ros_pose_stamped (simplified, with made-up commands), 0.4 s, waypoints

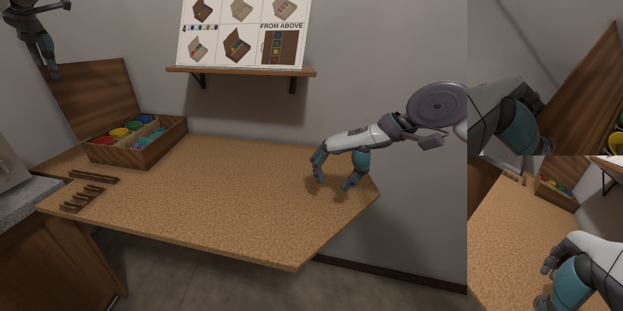R 681 -183 1007, 0 0 -100, 46 89 0, 40, tips 21 28 153, 30 88 155, 6 88 154. L 808 722 1238, 3 5 -100, -51 -86 -6, 30, tips 21 -32 153, 30 -83 155, 6 -83 154. Base. Head 10 32. Camera 248 15 1326, 84 14 -52, 17 -99 0
right_pose: {position: {x: 0.6810, y: -0.1828, z: 1.0073}, orientation: {x: 0.237, y: 0.971, z: 0.001, w: 0.002}}
right_gripper: {position: 0.0398}
right_thumb: {thumb_x: 0.0211, thumb_y: 0.0278, thumb_z: 0.1529}
right_index: {index_x: 0.0300, index_y: 0.0879, index_z: 0.1545}
right_middle: {middle_x: 0.0057, middle_y: 0.0882, middle_z: 0.1544}
left_pose: {position: {x: 0.8081, y: 0.7220, z: 1.2377}, orientation: {x: -0.964, y: 0.264, z: -0.009, w: 0.028}}
left_gripper: {position: 0.0299}
left_thumb: {thumb_x: 0.0208, thumb_y: -0.0324, thumb_z: 0.1533}
left_index: {index_x: 0.0297, index_y: -0.0828, index_z: 0.1546}
left_middle: {middle_x: 0.0058, middle_y: -0.0827, middle_z: 0.1543}
base: {forward: 0.0000, left: 0.0000, turn_left: 0.000}
head: {pan: 0.170, tilt: 0.551}

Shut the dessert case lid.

right_pose: {position: {x: 0.6812, y: -0.1831, z: 1.0076}, orientation: {x: 0.237, y: 0.971, z: 0.001, w: 0.002}}
right_thumb: {thumb_x: 0.0212, thumb_y: 0.0282, thumb_z: 0.1529}
left_pose: {position: {x: 0.8070, y: 0.7115, z: 1.2387}, orientation: {x: -0.960, y: 0.275, z: -0.011, w: 0.045}}
left_gripper: {position: 0.0221}
left_thumb: {thumb_x: 0.0220, thumb_y: -0.0395, thumb_z: 0.1523}
left_index: {index_x: 0.0297, index_y: -0.0788, index_z: 0.1536}
left_middle: {middle_x: 0.0058, middle_y: -0.0807, middle_z: 0.1543}
base: {forward: -0.0002, left: 0.0004, turn_left: 0.000}
head: {pan: 0.151, tilt: 0.549}
